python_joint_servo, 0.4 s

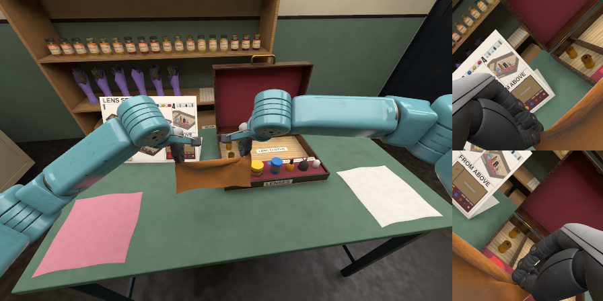R joints 96 33 -92 111 -125 82 -99, 506 -98 237, 0 0 -100, 100 0 0, 0, tips 15 51 120, 24 50 123, 4 55 125. L joints 65 25 -55 111 34 -103 60, 505 99 234, 0 0 -100, -100 0 0, 0, tips 13 -42 123, 22 -48 125, 4 -53 123. Torso joints 372. Base. Head -5 42. Camera 130 -7 595, 74 -6 -67, -9 -100 0
right.servo_j([1.677, 0.577, -1.599, 1.941, -2.189, 1.424, -1.726])
right.gripper.move(0.000)
right.move_thumb(0.015, 0.051, 0.120)
right.move_index(0.024, 0.050, 0.123)
right.move_middle(0.004, 0.055, 0.125)
left.servo_j([1.136, 0.429, -0.957, 1.942, 0.596, -1.803, 1.048])
left.gripper.move(0.000)
left.move_thumb(0.013, -0.042, 0.123)
left.move_index(0.022, -0.048, 0.125)
left.move_middle(0.004, -0.053, 0.123)
torso.move(0.372)
base.move(0.000, 0.000, 0.000)
head.move(-0.086, 0.734)

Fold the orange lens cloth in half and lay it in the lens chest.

right.servo_j([1.677, 0.578, -1.599, 1.941, -2.188, 1.424, -1.727])
right.move_thumb(0.018, 0.066, 0.112)
right.move_index(0.020, 0.037, 0.117)
right.move_middle(0.005, 0.046, 0.120)
left.servo_j([1.136, 0.429, -0.957, 1.940, 0.596, -1.802, 1.047])
left.move_thumb(0.018, -0.067, 0.111)
left.move_index(0.019, -0.028, 0.114)
left.move_middle(0.005, -0.047, 0.121)
base.move(0.055, -0.106, 0.015)
head.move(-0.084, 0.733)
